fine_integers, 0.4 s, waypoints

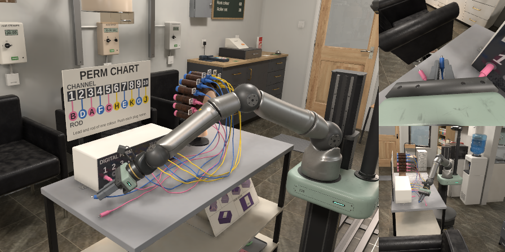R 743 -468 843, 65 -50 -57, -61 -80 0, 12. Base. Camera 1343 374 1429, -74 -59 -32, -64 77 4
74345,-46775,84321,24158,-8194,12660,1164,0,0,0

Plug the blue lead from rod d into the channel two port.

72249,-46050,88234,22126,-11013,11624,0,-59,2,0
